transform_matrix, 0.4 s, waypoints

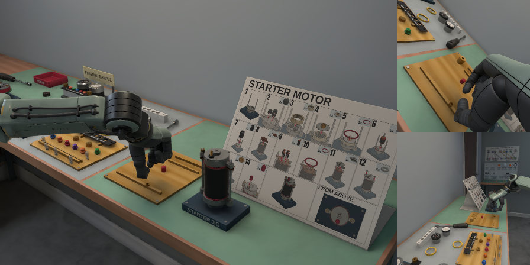R 539 183 57, 2 10 -100, 19 98 10, 3, tips 22 40 129, 24 73 131, 8 52 89, -13 48 80. Base. Camera 764 -689 580, -10 90 -42, 99 11 -1
matrix: -0.982 0.186 0.017 0.539 0.186 0.978 0.096 0.183 0.002 0.097 -0.995 0.057; gripper: 0.003; thumb: 0.022 0.040 0.129; index: 0.024 0.073 0.131; middle: 0.008 0.052 0.089; ring: -0.013 0.048 0.080
base: 0.000 0.000 0.000

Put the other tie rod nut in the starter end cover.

matrix: -0.984 0.177 0.013 0.536 0.177 0.980 0.095 0.184 0.004 0.096 -0.995 0.007; thumb: 0.023 0.039 0.129; index: 0.024 0.074 0.131; middle: 0.007 0.052 0.089
base: 0.000 0.000 -0.001
